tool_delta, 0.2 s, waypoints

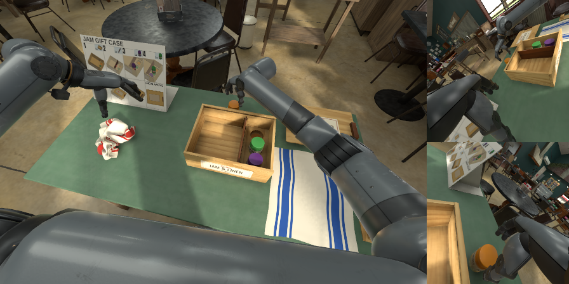R 98 548 581, 0 100 0, -48 1 87, 75, tips 17 1 124, 28 93 125, 6 93 125, -13 40 67. L -298 405 396, 0 100 0, -74 0 -67, 96, tips 17 13 122, 29 -106 123, 6 -107 125, -18 -107 121. Base. Head 8 58. Camera 666, 0 85 53, 100 0 0

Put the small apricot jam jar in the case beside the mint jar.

R500500520499500500495t500506500i500497500m500497499r500501499 L500499499499500500500 B500500500 E500500
